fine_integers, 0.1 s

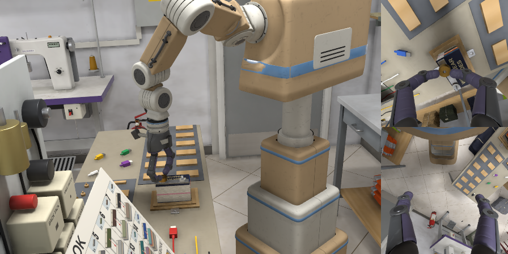R 283 30 527, 0 0 -100, 0 100 0, 126, tips 0 -74 146, 0 74 147. L 18 565 86, 0 0 -100, 45 -89 0, 18, tips 0 18 130, 0 -17 131. Base. Camera -804 1058 623, 75 -55 -38, -61 -79 -6
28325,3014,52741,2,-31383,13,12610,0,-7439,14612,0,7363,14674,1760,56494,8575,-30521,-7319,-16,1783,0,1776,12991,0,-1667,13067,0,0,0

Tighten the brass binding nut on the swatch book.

28328,3038,52733,5,-31377,24,12610,0,-7436,14613,0,7360,14675,1795,56437,8513,-29603,-10617,-2,2460,0,2224,12987,0,-2025,13066,-2,1,1
